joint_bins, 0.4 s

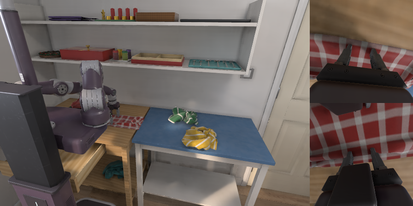R joints -28 45 56 54 -48 11 72, 489 4 817, 32 1 -95, 4 -100 0, 55. L joints -19 98 -2 24 -2 55 -158, 617 6 815, 10 0 -99, 4 -100 0, 56. Torso joints 793. Base. Camera -573 -627 1537, 88 21 -42, 23 -97 1

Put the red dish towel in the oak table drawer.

128 128 128 127 128 128 128 131 128 126 130 130 128 127 128 132 128 128 128 128
